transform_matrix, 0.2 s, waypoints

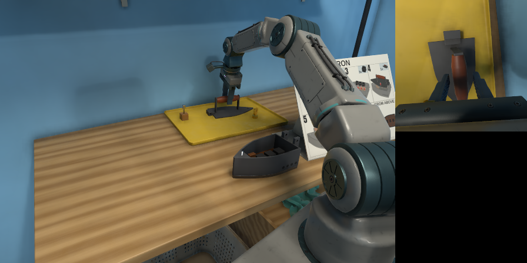R 719 -325 67, 20 -8 -98, 91 -36 21, 45. Base. Camera -49 436 467, 70 -55 -46, -62 -79 0
matrix: 0.367 0.910 0.195 0.719 0.930 -0.358 -0.081 -0.325 -0.004 0.211 -0.977 0.067; gripper: 0.045
base: 0.000 0.000 0.000

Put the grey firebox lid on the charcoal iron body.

matrix: 0.367 0.909 0.196 0.719 0.930 -0.358 -0.082 -0.325 -0.004 0.212 -0.977 0.064; gripper: 0.005
